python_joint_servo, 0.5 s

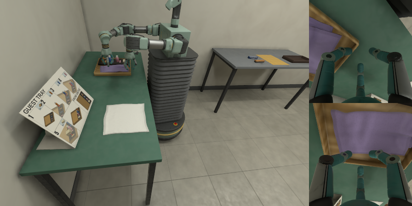R joints 87 20 -90 73 -127 107 46, 590 -116 96, -1 0 -100, -89 47 0, 48, tips 0 -32 147, 28 16 147, -28 16 147. L joints 97 11 -104 111 -115 90 -136, 399 -15 96, 0 -1 -100, -88 47 -1, 47, tips 0 32 147, 27 -16 147, -27 -16 146. Torso joints 339. Base. Camera 559 1232 715, -25 -73 -64, -96 27 7
right.servo_j([1.520, 0.355, -1.570, 1.270, -2.211, 1.873, 0.802])
right.gripper.move(0.048)
right.move_thumb(0.000, -0.032, 0.147)
right.move_index(0.028, 0.016, 0.147)
right.move_middle(-0.028, 0.016, 0.147)
left.servo_j([1.700, 0.193, -1.820, 1.932, -1.999, 1.562, -2.368])
left.gripper.move(0.047)
left.move_thumb(0.000, 0.032, 0.147)
left.move_index(0.027, -0.016, 0.147)
left.move_middle(-0.027, -0.016, 0.146)
torso.move(0.339)
base.move(0.000, 0.000, 0.000)

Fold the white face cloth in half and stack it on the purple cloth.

right.servo_j([1.520, 0.355, -1.570, 1.273, -2.212, 1.873, 0.805])
right.gripper.move(0.049)
left.servo_j([1.701, 0.195, -1.820, 1.935, -2.001, 1.562, -2.366])
left.gripper.move(0.048)
left.move_index(0.028, -0.016, 0.147)
left.move_middle(-0.027, -0.016, 0.147)
base.move(0.004, 0.078, 0.069)
